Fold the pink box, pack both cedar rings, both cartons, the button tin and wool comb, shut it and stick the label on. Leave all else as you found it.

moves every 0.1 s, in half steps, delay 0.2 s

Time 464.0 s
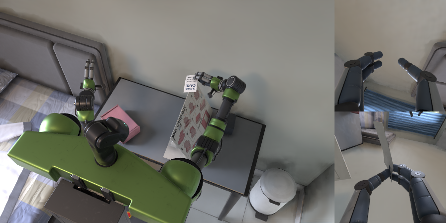C557 R539806505415512552476405483000t500494644i512506646m488505645e544805399 L403784507503468595488594532034t500526645i512475647m488475646e407842384

B490537501
B492528500
B495517500
hold
hold
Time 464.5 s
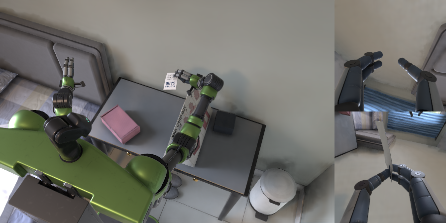C557 R516806509415512552476405483000t500494644i512506646m488505645e520805402 L381784510503468595488594532034t500526645i512475647m488475646e383842387

hold
hold
hold
hold
hold
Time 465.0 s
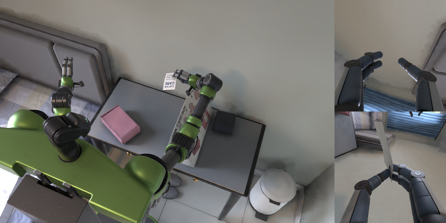C557 R515806509415512552476404483000t500494644i512506646m488505645e519805403 L379784510504468595488594532034t500526645i512475647m488475646e382842387

hold
hold
hold
hold
hold
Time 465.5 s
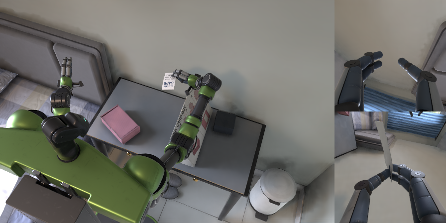C557 R514806509415512552476405483000t500494644i512506646m488505645e519805403 L378784510503468595488594532034t500526645i512475647m488475646e382842387

R495502497 L502502496499502502500i500501500m500501500
R478518502496506498500 L520516497494510519500t500491500i500505500m500509500
R459540507495510497500 L540532497487518536500t500490500m500510500
R442556507493516496500 L553546491483526552500t500495500i500505500m500505500
R432560503493518496500 L555554483482530558500t500496500i500505500m500504500
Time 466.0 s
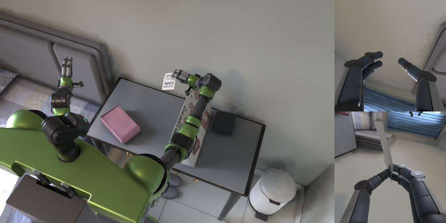C557 R514806509415512552476405483000t500494644i512506646m488505645e518806402 L379784510504468595488594532033t500526645i512476647m488475646e382842387

R429562497493520496500 L550556475481532560500i500505500
R427560492496520495500 L547556469481534560500t500495499i500503499m500504499
R425558486497522494500 L544558462481534560500t500499500i500502500m500501500
R425556479498522495500 L541560459481536560500
R424552472501524494500 L539562455482538558500
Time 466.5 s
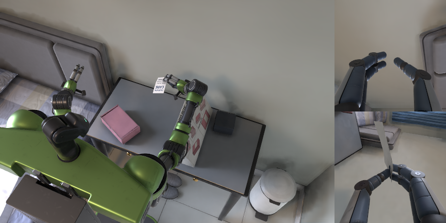C557 R502817510422517560472405490000t500494644i512506646m488505645e508816397 L389794508530486594460588526016t500516645i512483647m488484647e382842384

R424548465503524495500 L537564454482540558500i500501500
R423542457503526495500 L534566450481540556500
R423536453505524496500 L534566450481542556500
R423532449505524498500 L532566449482544554500
R424530444507524499500 L534566450481546551500
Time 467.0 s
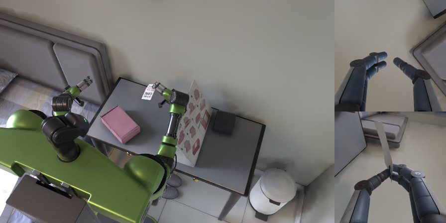C557 R486829505435521573466406496000t500494644i512506646m488505645e496828384 L399809499554518582432567530014t500516645i512485647m488485647e382843382

R424528442507524499500 L532568451482548549500
R424526442506522501500 L531568453481550547500
R424528444506522501500 L530566455481552547500
R424532447506520501500 L530566457480554544500
R424538451505518503500 L532564458481556542500
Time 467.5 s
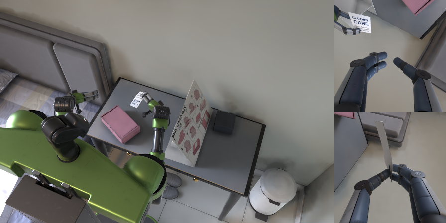C557 R471836495448518584464407499000t500494644i512506646m488505645e487837367 L405823489565549559424546546014t500516645i512485647m488485647e382843381

R425542458504514502500 L531562460482556540500
R427550467502512501500 L532560463482558540500
R429556472500508500500 L532558467483558539500
R432564478498506499500 L534558471482560536500
R437566486 L535558474483560534500
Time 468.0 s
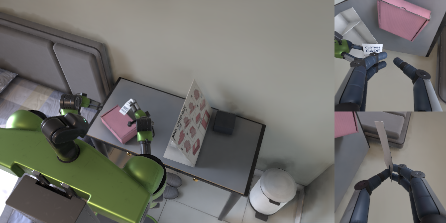C557 R456843486459516590465406500000t500494644i512506646m488505645e482841353 L412837480563574526434532568014t500516645i512485647m488485647e383842385

R443574491496502500500t500519490i500481491m500479488 L538556477484562532500
R453576494 L540558481484562530500
R467574498 L544568486486560526500
R483568498498500499500 L544580490487552523500
R492560498 L533586493491536516500
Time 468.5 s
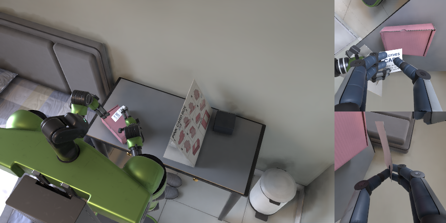C557 R444857484462517591465406503000t500494644i512506646m488505645e480841351 L418850475547588493461528588014t500516645i512485647m488485647e385842392

R499552497 L519584495495520509500
R499536497 L507560495
hold
hold
L501502498
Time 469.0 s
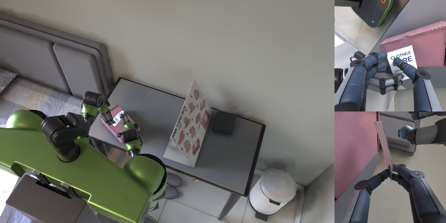C557 R441870484462518591465407504000t500494644i512506646m488505645e480841351 L424866473533591476480531593014t500516645i512485647m488485647e386841393

hold
hold
hold
R502508496 L501504498
R502518496 L504510497
R502526496500502500500 L504516497
